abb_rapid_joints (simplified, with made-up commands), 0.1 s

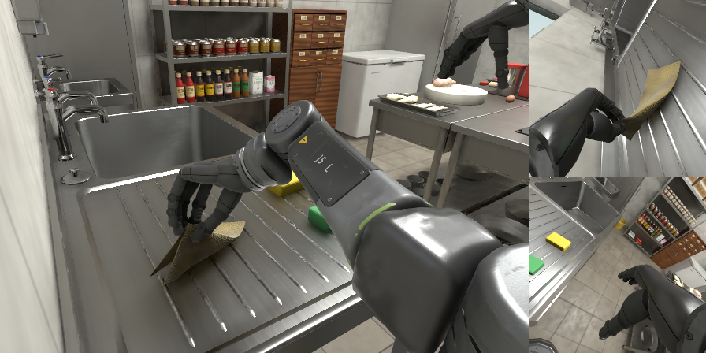R joints 127 17 -81 99 -93 98 -99, 437 9 1167, 0 0 -100, 100 0 0, 96, tips 15 -12 123, 21 106 124, 4 106 125, -13 107 122, -28 104 102. L joints -41 95 48 106 45 -66 33, 480 575 981, 4 49 -87, -97 -20 -16, 1, tips 15 -38 124, 21 -53 126, 4 -54 125, -13 -48 121, -27 -50 109. Torso joints 241. Camera 66 716 1281, 76 -48 -44, -53 -85 2
T_ROB_R: MoveAbsJ [127.4,17.4,-81.3,99.0,-93.3,97.9,-98.9], v10, fine, tool0;
T_ROB_R: g_MoveTo 96.0;
T_ROB_R: Set_thumb [14.9,-12.0,123.1];
T_ROB_R: Set_index [21.1,105.6,124.2];
T_ROB_R: Set_middle [3.9,106.3,125.3];
T_ROB_R: Set_ring [-12.6,106.7,121.6];
T_ROB_R: Set_little [-28.2,104.3,102.2];
T_ROB_L: MoveAbsJ [-40.9,94.7,47.9,105.6,45.0,-66.1,33.5], v10, fine, tool0;
T_ROB_L: g_MoveTo 1.3;
T_ROB_L: Set_thumb [15.3,-37.7,124.4];
T_ROB_L: Set_index [21.0,-53.4,126.0];
T_ROB_L: Set_middle [4.1,-54.4,125.0];
T_ROB_L: Set_ring [-12.6,-47.9,121.3];
T_ROB_L: Set_little [-27.4,-49.6,109.3];
Set_torso [241.0];

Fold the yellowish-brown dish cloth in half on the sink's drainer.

T_ROB_L: MoveAbsJ [-40.0,90.0,47.9,104.9,48.6,-67.2,36.3], v200, fine, tool0;
T_ROB_L: g_MoveTo 0.0;
T_ROB_L: Set_thumb [15.3,-39.1,124.5];
T_ROB_L: Set_index [20.8,-52.8,125.2];
T_ROB_L: Set_middle [4.2,-54.1,124.5];
T_ROB_L: Set_ring [-12.6,-48.3,121.3];
T_ROB_L: Set_little [-27.3,-49.6,109.3];
